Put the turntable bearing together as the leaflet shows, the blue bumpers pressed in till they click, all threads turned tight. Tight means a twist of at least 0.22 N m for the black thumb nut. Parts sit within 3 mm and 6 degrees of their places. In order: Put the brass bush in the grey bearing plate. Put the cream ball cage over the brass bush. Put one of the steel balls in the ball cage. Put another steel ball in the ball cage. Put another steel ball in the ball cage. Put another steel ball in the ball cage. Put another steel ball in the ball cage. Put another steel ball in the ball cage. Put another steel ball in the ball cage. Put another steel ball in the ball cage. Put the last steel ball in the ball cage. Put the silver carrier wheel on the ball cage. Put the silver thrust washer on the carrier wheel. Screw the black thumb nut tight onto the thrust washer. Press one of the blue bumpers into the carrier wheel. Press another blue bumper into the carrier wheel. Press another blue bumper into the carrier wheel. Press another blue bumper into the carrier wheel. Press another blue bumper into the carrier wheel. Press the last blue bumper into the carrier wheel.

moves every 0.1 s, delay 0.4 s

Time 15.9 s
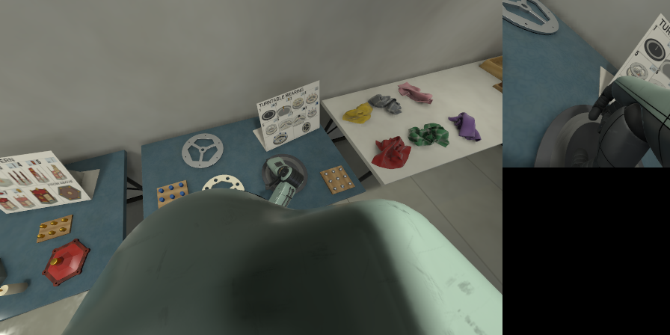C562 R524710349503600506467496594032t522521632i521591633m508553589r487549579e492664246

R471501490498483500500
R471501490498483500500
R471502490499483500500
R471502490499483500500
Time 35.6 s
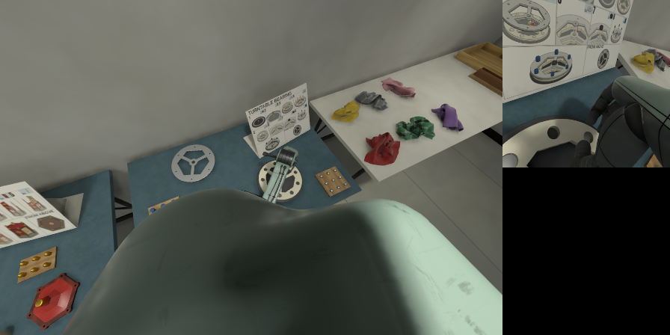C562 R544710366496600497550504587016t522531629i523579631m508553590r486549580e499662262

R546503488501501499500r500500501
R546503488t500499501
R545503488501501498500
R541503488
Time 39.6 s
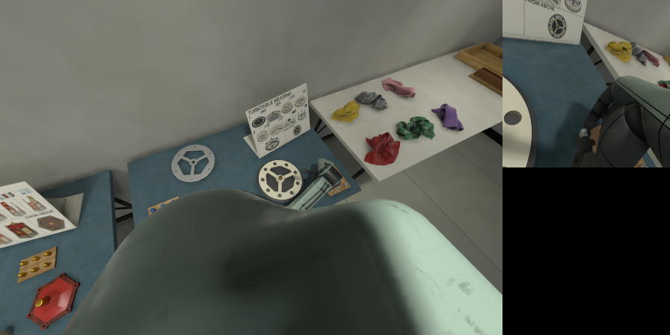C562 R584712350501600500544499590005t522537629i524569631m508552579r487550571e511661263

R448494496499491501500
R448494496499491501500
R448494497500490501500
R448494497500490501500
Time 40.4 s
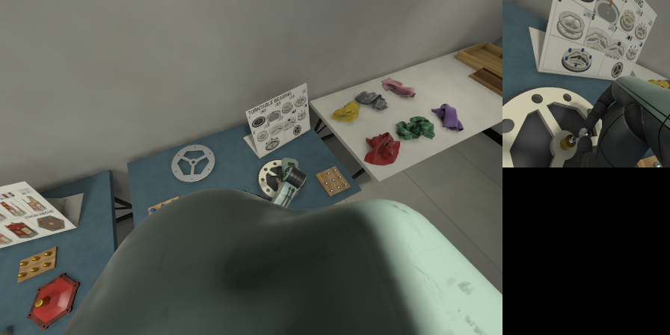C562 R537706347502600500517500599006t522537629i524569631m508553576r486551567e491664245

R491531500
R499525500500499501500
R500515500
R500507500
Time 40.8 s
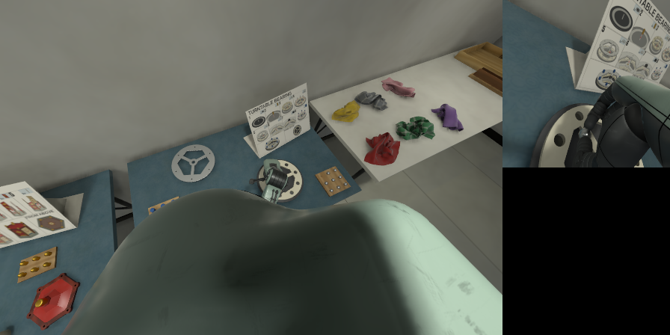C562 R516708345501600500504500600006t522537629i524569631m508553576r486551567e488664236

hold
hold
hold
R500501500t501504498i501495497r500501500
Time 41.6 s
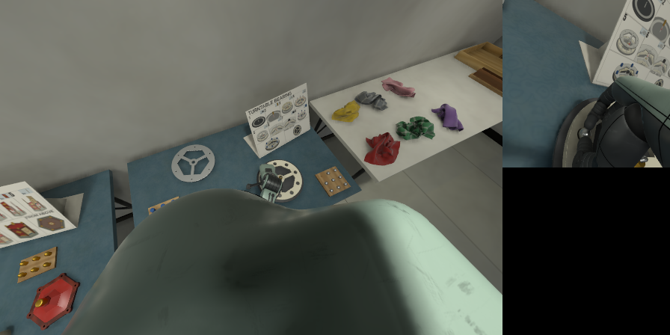C562 R514719345500600500502500600006t522537629i524569631m508553576r486551567e487664234

R501485501t500497500i499505500m500499504r500499503
R506475501500501500500t500495500i499509500m500500507r500499506
R514470501500503500500t500496500m500500507r501498509
R530481503500505500500t500499500m500500507
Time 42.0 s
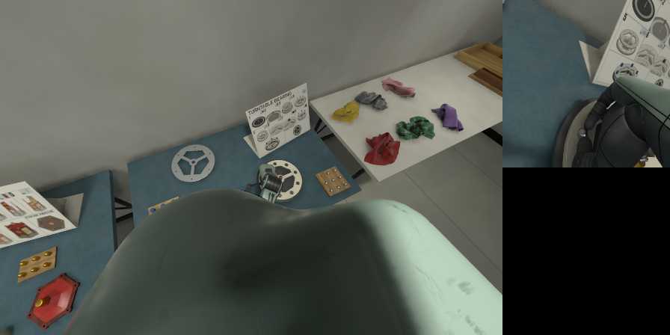C562 R514719345500600500502500600007t522536629i524570631m508553576r486551567e487664234

R544496505500506500500t500502500m500499506r500499506
R550502506500508500500m500500505
R551504506500508500500
R550504506500508500500
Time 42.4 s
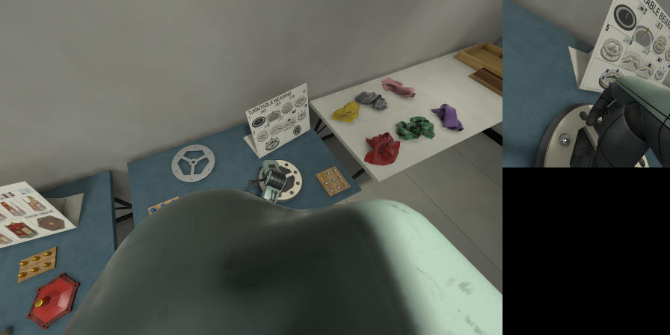C562 R519708346501600501505499600015t522532629i523579631m508553583r487549575e488664236

R550504505499508499500
R550504505499508499500
R550503506500508499500
R550503506500508499500
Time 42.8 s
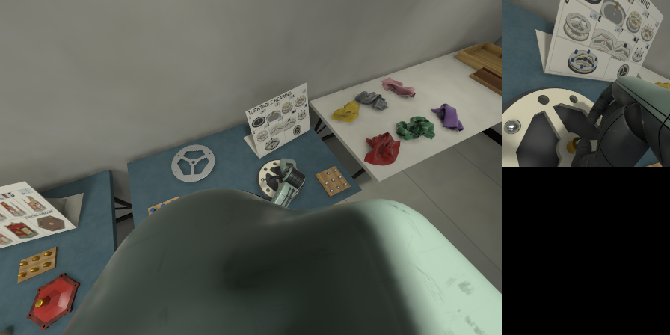C562 R541709348499600501517499599014t522534629i523579631m508553589r486548579e492664246

R550504506500508499500
R550504506500508499500
R550503506500508498500
R549503506500508498500
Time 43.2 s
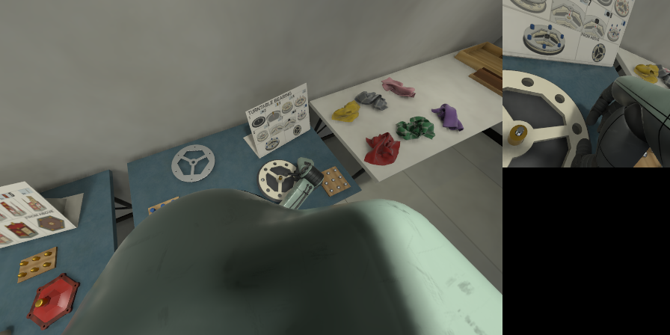C562 R563711351499600500529500596014t522534629i523579631m508553589r486548579e501663256

R549503505500508499500
R546503505500508499500
R541503505501507499500
R533502504501505499500
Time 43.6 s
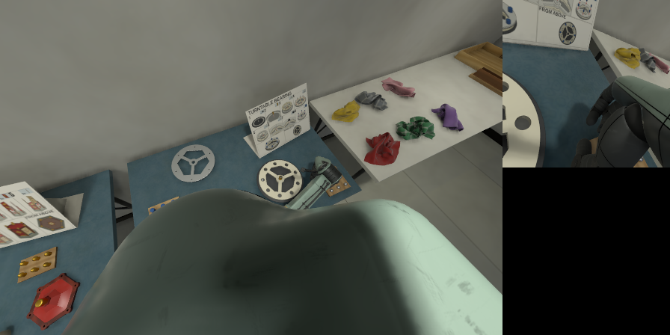C562 R586712353500600500540500592014t522534629i523579631m508553589r486548579e513660265

R522501503500504499500
R511501501
hold
hold
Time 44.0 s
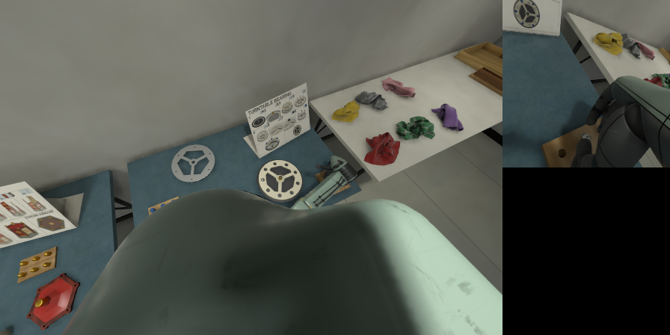C562 R606714356499600500550500587014t522534629i523579631m508553589r486548579e526654273

hold
hold
hold
R500510501
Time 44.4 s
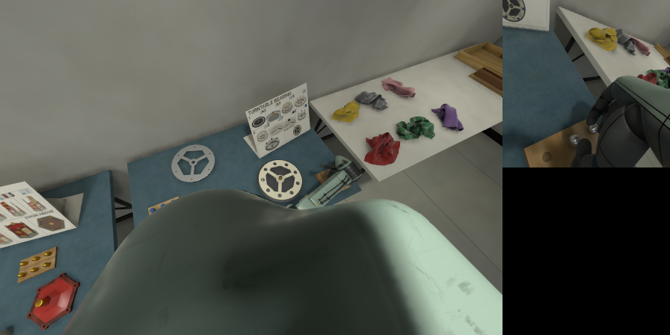C562 R610714356500600500552500585014t522534629i523579631m508553589r486548579e531651275

R500520502
R500521501
R500516500
R500509500
hold
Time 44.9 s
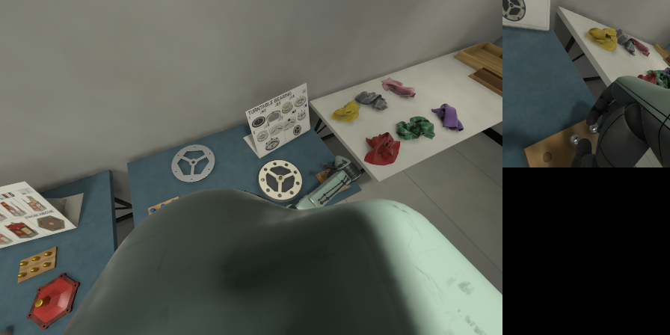C562 R610716356500600500552500585014t522534629i523579631m508553589r486548579e531651275

hold
hold
hold
Rt500501500i500498500
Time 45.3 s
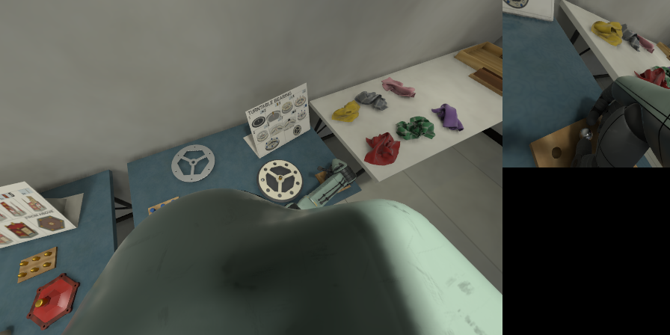C562 R610723357500600500552500585014t522534629i523579631m508553589r486548579e532650276

Rt500504500i500495500
hold
Rt500499500i500495500
Ri501495500
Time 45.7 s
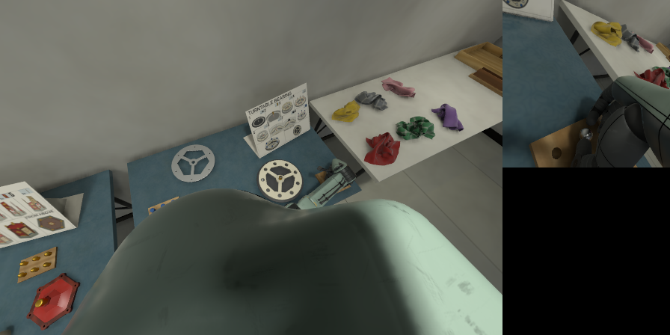C562 R610723357500600500552500585014t522534629i523579631m508553589r486548579e532650276

Ri501495500
Ri501495500
Ri500497500
Rt501503499i500498499
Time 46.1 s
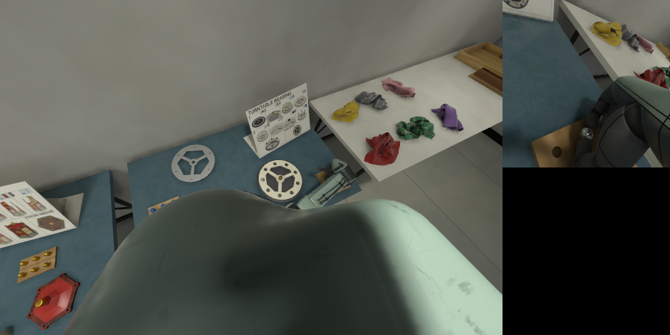C562 R610723357500600500552500585010t522535629i524574631m508553589r486548579e532650276

Rt501505498i501497497m500500497r500501497
R500499499t501506498i501495497m500500496r500500496
R500492500i501495497
R496486499500499500500t500505498i501493497m500500496r500500497
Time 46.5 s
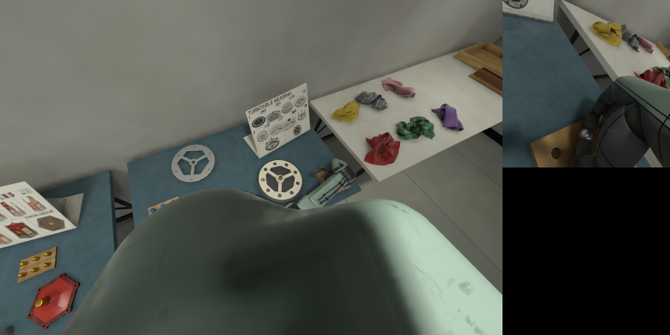C562 R610723357500600500552500585009t522533629i524569631m508553589r486548579e532650276

R483484495500496500500m500500496r500500497
R468486490500493500500m500500496r500501497
R457490487500490500500m500500496r500501497
R451494486500489500500m500500496r500501497
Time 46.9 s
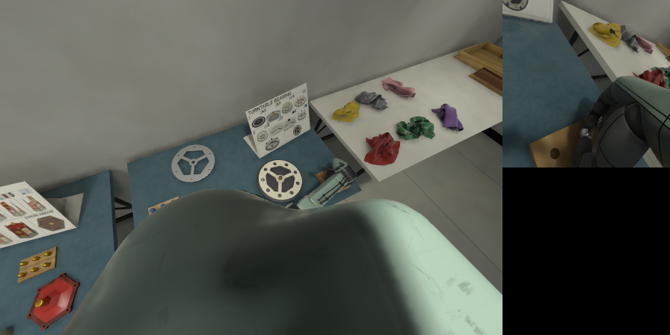C562 R610721357500600500552500586006t523537629i525570630m508553585r486548575e531650276

R448496485499489500500
R448496485499488501500m500500497r500501497
R449495485500488502500
R449495485500488501500m500501498r500501498
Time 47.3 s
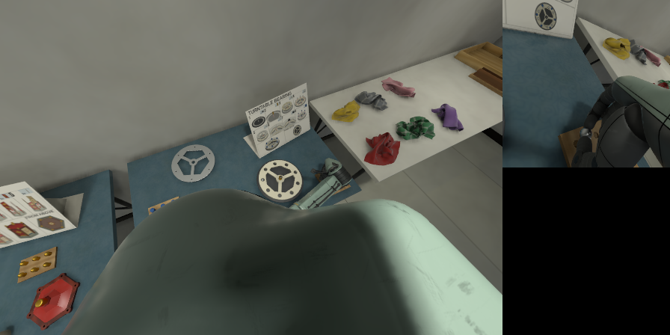C562 R595715352501600501541499591006t523537629i525570631m508553580r486549572e522656269

R449496485500488501500
R449496485499488501500
R449495485499488501500
R449495485500488501500
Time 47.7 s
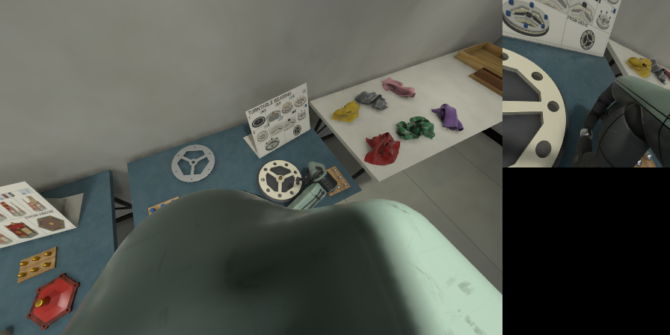C562 R572713345501600501525499597006t523537629i525570631m508553577r486550568e507662258

R449496485500489502500
R448496485499489502500
R448498485499488501500
R454503487500489501500
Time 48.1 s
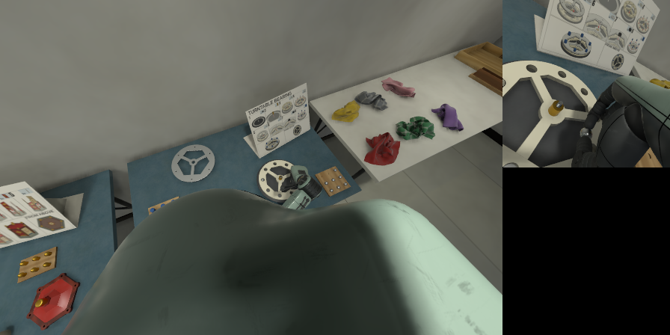C562 R550711338502600500507500600006t523537629i525570631m508554576r486551568e494664247

R470516491500493501500
R485526496500496501500
R495523499
R499514500
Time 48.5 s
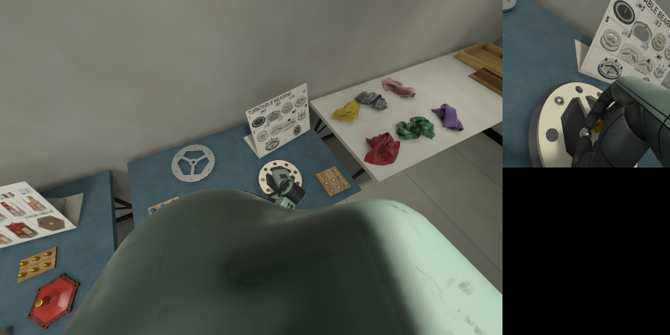C562 R527709331501600500490500599006t523537629i525570631m508554576r486551568e484663235

R500506500
hold
hold
R500501500t500503498i501495498r500501500
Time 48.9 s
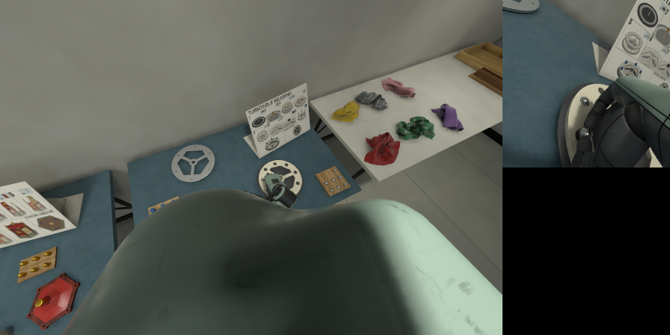C562 R521718329501600500484500599006t523537629i525570631m508554576r486551568e481663230

Rt500501500i500499500r500501500
Rt500499500i500501500r500499500
R500499500r500499500
R500493500t500499499i500501500
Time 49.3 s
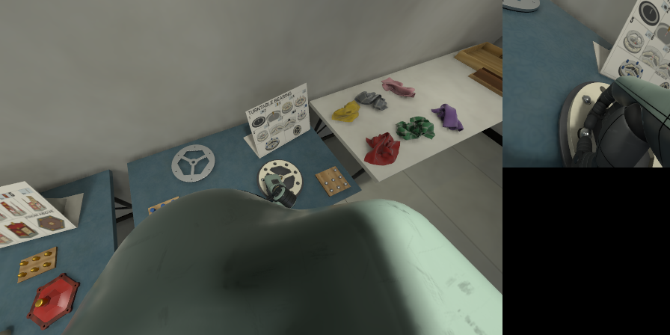C562 R521719330501600500484500599006t523537629i525570631m508554576r486551568e481663230

R501486501t500499500i500501500
R510481501500502500500t500496500i499507500m500499506r500499505
R521480503500505500500t500496500i499508500m500498509r500498507
R534488505500507500500t500498500m500498509r500498509
